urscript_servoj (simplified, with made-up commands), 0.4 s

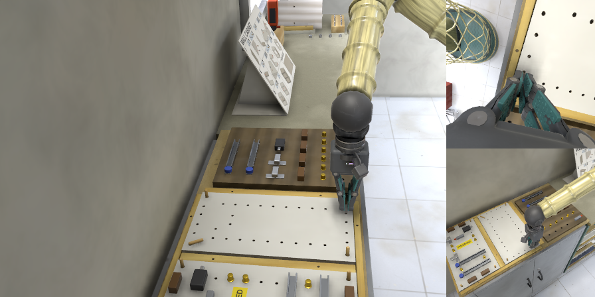R joints 129 37 58 124 -68 -69 -8, 582 -86 59, 0 -1 -100, 99 -14 0, 6. Torso joints 547. Base. Camera 770 837 777, 8 -85 -52, -100 -4 -9
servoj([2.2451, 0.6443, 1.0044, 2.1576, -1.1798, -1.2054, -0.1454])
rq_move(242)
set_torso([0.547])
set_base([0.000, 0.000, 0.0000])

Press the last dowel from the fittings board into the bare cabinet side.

servoj([2.2382, 0.6506, 1.0016, 2.1627, -1.1862, -1.1921, -0.1451])
rq_move(208)
set_base([0.000, 0.000, 0.0001])
